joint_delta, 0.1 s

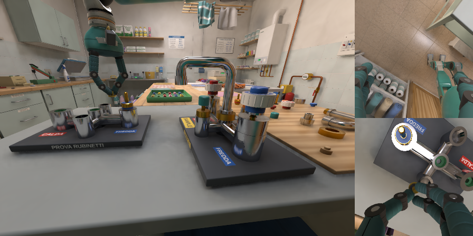R joints 112 50 -81 74 -78 87 136, 587 -135 965, 0 4 -100, -3 100 4, 0, tips 0 -8 146, 12 10 147, -12 4 145. L joints 100 118 -49 124 -56 106 -51, 301 380 1116, 0 0 -100, 0 -100 0, 126, tips 0 75 145, 12 -74 147, -12 -74 147. Torso joints 432. Base. Head -38 20. Camera 176 -57 1009, 74 -58 -34, -62 -79 0

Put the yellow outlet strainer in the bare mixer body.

R505449498440494499496501t500504498i500492497m500499500 L500500500500501500501500 B500500500 E501500
